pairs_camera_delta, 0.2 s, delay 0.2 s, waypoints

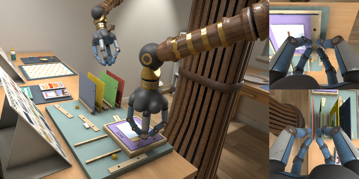R -140 -148 1113, 21 97 -14, -96 23 14, 25, tips 0 -23 178, 23 0 178, 0 22 179, -22 0 179. L 40 154 762, -5 91 42, 99 11 -13, 23, tips 0 22 177, 21 0 177, 1 -21 178, -23 1 177. Base. Camera 531, 10 -92 -38

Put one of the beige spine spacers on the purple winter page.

R: position x=+0 y=+0 z=+0 rotation rx=-0.1 ry=+0.1 rz=-0.2 grip=-1 thumb thumb_x=+0 thumb_y=+0 thumb_z=+0 index index_x=+0 index_y=+0 index_z=+0 middle middle_x=+0 middle_y=+0 middle_z=+0 ring ring_x=+0 ring_y=+0 ring_z=+0 | L: position x=-1 y=+12 z=+5 rotation rx=-0.1 ry=+0.0 rz=+0.0 grip=-2 thumb thumb_x=+0 thumb_y=-1 thumb_z=+0 index index_x=-1 index_y=+1 index_z=-1 middle middle_x=-1 middle_y=+2 middle_z=-1 ring ring_x=+3 ring_y=-1 ring_z=-1 | base forward=+0 left=+1 turn_left=+0.0
